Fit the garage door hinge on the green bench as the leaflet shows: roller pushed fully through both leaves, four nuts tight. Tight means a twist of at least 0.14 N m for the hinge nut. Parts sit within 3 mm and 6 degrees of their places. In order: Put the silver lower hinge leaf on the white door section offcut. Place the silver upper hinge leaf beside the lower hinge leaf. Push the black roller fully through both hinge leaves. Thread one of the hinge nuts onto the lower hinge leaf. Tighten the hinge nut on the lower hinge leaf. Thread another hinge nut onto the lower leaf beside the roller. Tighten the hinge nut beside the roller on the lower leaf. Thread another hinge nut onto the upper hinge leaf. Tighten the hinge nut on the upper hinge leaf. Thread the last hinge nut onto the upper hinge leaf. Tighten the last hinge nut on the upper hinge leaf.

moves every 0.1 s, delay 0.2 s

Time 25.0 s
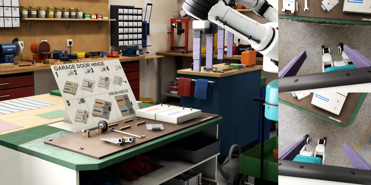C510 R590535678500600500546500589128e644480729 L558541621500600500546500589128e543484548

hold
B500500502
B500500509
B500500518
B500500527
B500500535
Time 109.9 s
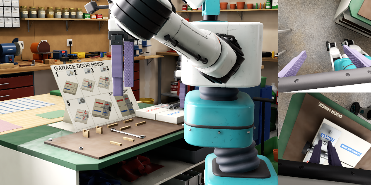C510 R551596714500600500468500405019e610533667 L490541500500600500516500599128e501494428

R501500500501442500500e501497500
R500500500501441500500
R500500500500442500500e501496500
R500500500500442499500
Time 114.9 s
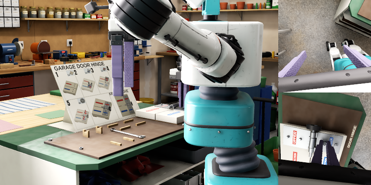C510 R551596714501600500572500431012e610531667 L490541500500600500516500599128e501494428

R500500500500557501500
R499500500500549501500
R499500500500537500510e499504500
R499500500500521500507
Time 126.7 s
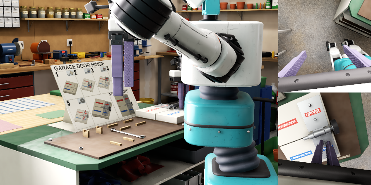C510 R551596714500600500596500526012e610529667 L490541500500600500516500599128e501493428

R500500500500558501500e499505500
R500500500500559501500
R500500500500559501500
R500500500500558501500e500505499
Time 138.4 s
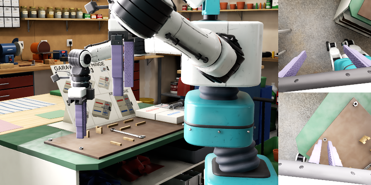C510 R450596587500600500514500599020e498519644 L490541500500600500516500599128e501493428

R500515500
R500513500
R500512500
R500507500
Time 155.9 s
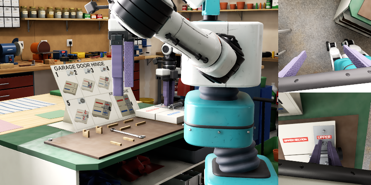C510 R535596727500600500572501570019e591522678 L490541500500600500516500599128e501493428

R500500500500442500500
R500500500501441500500e501502499
R500500500501441500500
R500500500500442500500
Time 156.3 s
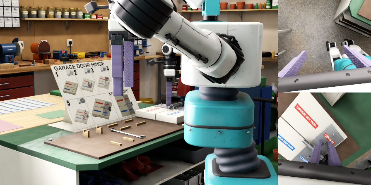C510 R535596727500600500479500598019e592522678 L490541500500600500516500599128e501493428

R500500500500442499500
R499500500501442500500e501502499
R500500500500443500500
R501500501500449500500
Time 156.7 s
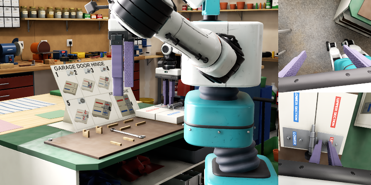C510 R535596727500600500416500554019e591522678 L490541500500600500516500599128e501493428

R500500500500459500481
R500500500500477500500
R500500500
R500500500
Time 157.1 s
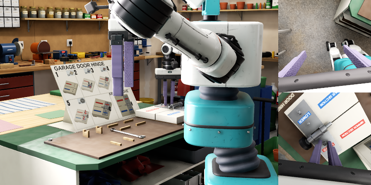C510 R535596727500600500401500488019e591522678 L490541500500600500516500599128e501493428

hold
hold
R500500500500525500500
R500500500500550500500e501502499
R500500500500557500500
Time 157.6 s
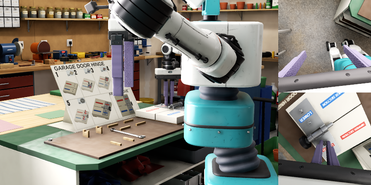C510 R535596727500600500400500492012e591522678 L490541500500600500516500599128e501493428

R500500500500558500500
R500500500500559500500
R500500500500558500500e501501499
R500500500500558500500
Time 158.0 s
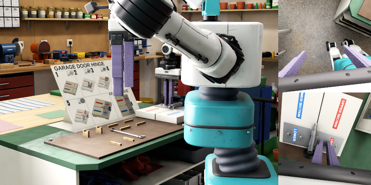C510 R535596727500600500430500571012e591522678 L490541500500600500516500599128e501493428

R500500500500559500500
R500500500500559500500e500502499
R500500500500558500500
R500500500500558500500
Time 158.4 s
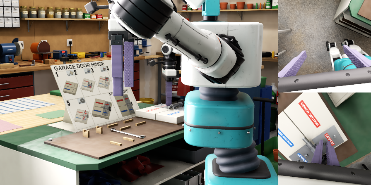C510 R535596727500600500501500600012e591522678 L490541500500600500516500599128e501493428

R500500500500558500500
R500500500500559500500e501501499
R500500500500559501500
R500500500500558501500
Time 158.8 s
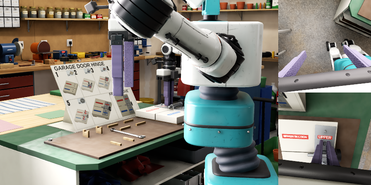C510 R535596727500600500585500553012e591522678 L490541500500600500516500599128e501493428

R500500500500558500500
R500500500499559500500e498504500
R500500500499559500500
R500500500500558500500
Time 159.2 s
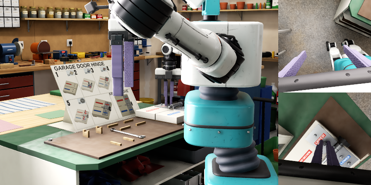C510 R535596727500600500594500466012e591523678 L490541500500600500516500599128e501493428

R500500500500558500500
R500500500500558500500
R500500500500557500500
R500500500500551500500e501502499
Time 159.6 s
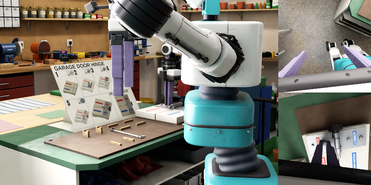C510 R535596727500600500533500405012e591522678 L490541500500600500516500599128e501493428

R500500500500541500510
R500500500500523500507
R500500500500508500500
hold
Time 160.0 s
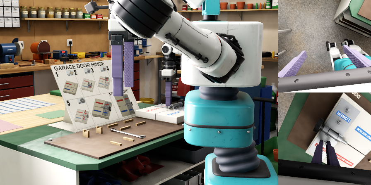C510 R535596727500600500465500406012e591523678 L490541500500600500516500599128e501493428

hold
hold
hold
hold
R500500500500475500500
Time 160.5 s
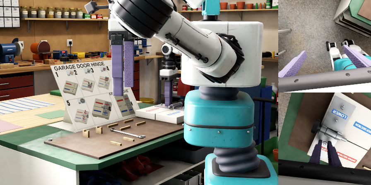C510 R535596727500600500462500408019e591523678 L490541500500600500516500599128e501493428

R500500500500450500500
R500500500500442500500e501501499
R500500500500441500500
R500500500500441500500
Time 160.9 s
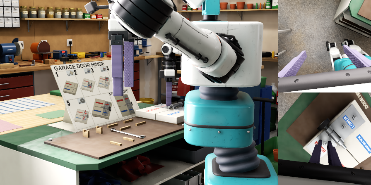C510 R535596727500600500521500402019e591522678 L490541500500600500516500599128e501493428

R500500500500442500500
R500500500500442500500e499502500
R499500500500442500500
R500500500500442500500
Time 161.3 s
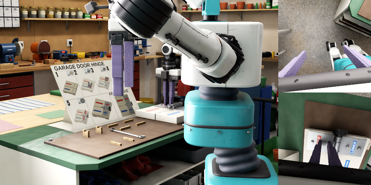C510 R535596727500600500584500445019e591522678 L490541500500600500516500599128e501493428

R501500500500441500500
R500500500500441500500e499502500
R500500500501442500500
R500500500501442500500
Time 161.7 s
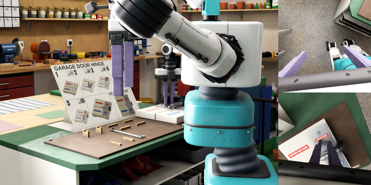C510 R535596727500600500595500532019e591522678 L490541500500600500516500599128e501493428

R500500500500441499500
R499500500500441500500e499502500
R500500500500442500500
R501500500500442500500
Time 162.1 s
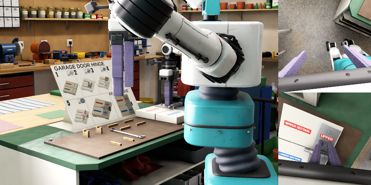C510 R535596727500600500534500594019e591522678 L490541500500600500516500599128e501493428

R500500500500442500500
R499500500501441500500
R500500500501441500500e501502499
R500500500500442500500
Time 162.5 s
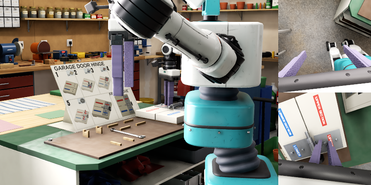C510 R535596727500600500439500579019e591522678 L490541500500600500516500599128e501493428

R500500500500443500500
R500500500500450500500
R500500500500460500481
R500500500500477500500
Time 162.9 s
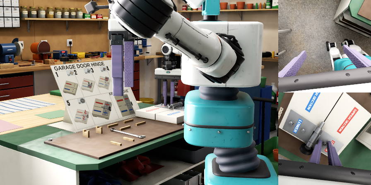C510 R535596727500600500400500507019e591522678 L490541500500600500516500599128e501493428

R500500500500492500500
hold
hold
hold
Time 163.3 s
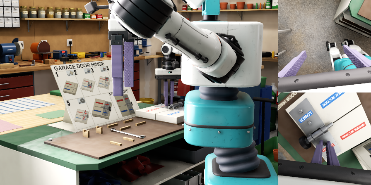C510 R535596727500600500401500486012e591522678 L490541500500600500516500599128e501493428

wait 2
R500500500500525500500e502504498
R500500500500550500500
R500500500500558500500
R500500500500558500500
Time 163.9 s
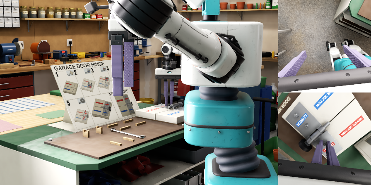C510 R535596727500600500401500513012e591522678 L490541500500600500516500599128e501493428

R500500500500558500500e501501499
R500500500500559500500
R500500500500559500500
R500500500500558500500
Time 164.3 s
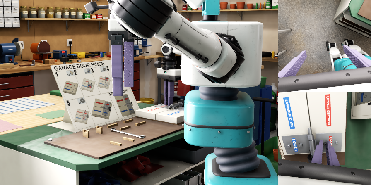C510 R535596727500600500458500591012e591522678 L490541500500600500516500599128e501493428

R500500500500558500500e499502500
R500500500500559500500
R500500500499559501500
R500500500500558501500
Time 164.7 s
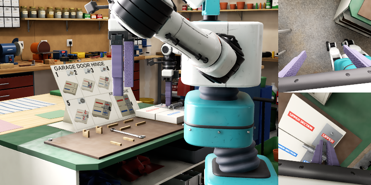C510 R535596727500600500545500589012e591522678 L490541500500600500516500599128e501493428

R500500500500558500500e499503500
R500500500499558500500
R500500500499559500500
R500500500500559500500
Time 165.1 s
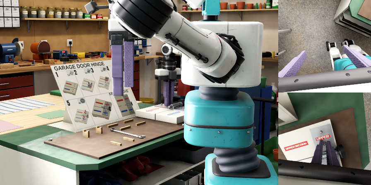C510 R535596727500600500598500522012e591523678 L490541500500600500516500599128e501493428

R500500500500558500500
R500500500500558500500e501501499
R500500500500558500500
R500500500500559500500
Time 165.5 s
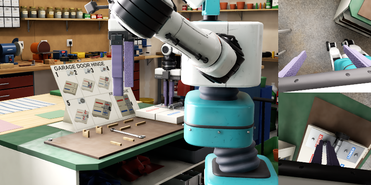C510 R535596727500600500578500437012e591522678 L490541500500600500516500599128e501493428

R500500500500559501500e502501499
R500500500500557501500
R500500500500550500500
R500500500500541500510
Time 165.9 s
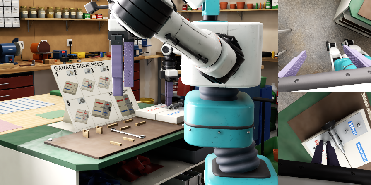C510 R535596727500600500500500400012e591522678 L490541500500600500516500599128e501493428

R500500500500524500507
hold
hold
hold
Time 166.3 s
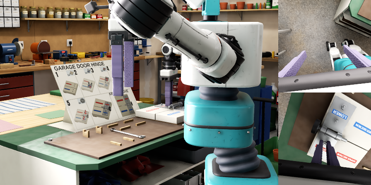C510 R535596727500600500462500408012e591522678 L490541500500600500516500599128e501493428

hold
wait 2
R499500500500475500500e500504499
R499500500500450500500
R500500500500442500500
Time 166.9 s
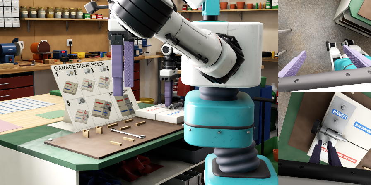C510 R535596727500600500467500406019e591523678 L490541500500600500516500599128e501493428

R501500500500442500500
R500500500500442500500
R500500500501442500500e500502500
R499500500501441500500
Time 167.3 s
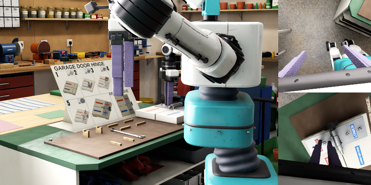C510 R535596727500600500551500414019e591522678 L490541500500600500516500599128e501493428

R500500500500441500500
R500500500500442499500
R500500500500442500500e499502500
R500500500500441500500
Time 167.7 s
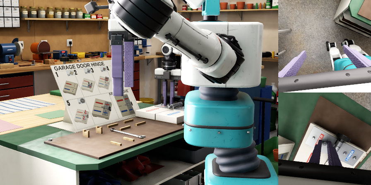C510 R535596727500600500599500487019e591522678 L490541500500600500516500599128e501493428

R501500500500442500500
R500500500500442500500
R499500500501441500500e499503500
R500500500501441500500
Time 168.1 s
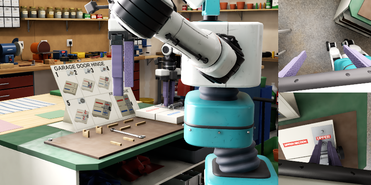C510 R535596727500600500572501569019e591522678 L490541500500600500516500599128e501493428

R500500500500442500500
R501500500500442499500
R500500500501442500500
R499500500501441500500
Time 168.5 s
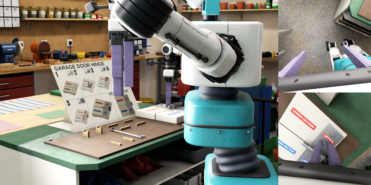C510 R535596727499600500502500600019e591523678 L490541500500600500516500599128e501493428

R500500500500441500500e500504499
R500500500500442500500
R500500500500443500500
R500500500500450500500
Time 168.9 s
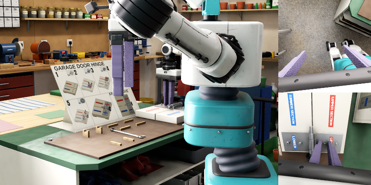C510 R535596727500600500423500564019e591523678 L490541500500600500516500599128e501493428

R500500500501460500481
R500500500501477500500
R500500500500492500500
hold
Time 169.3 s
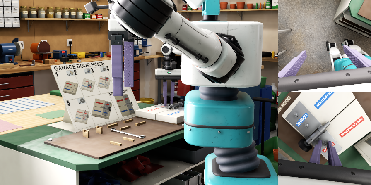C510 R535596727500600500400500493019e591522678 L490541500500600500516500599128e501493428

hold
hold
R500500500500525500500
R500500500500550500500e499503500
R500500500500558500500
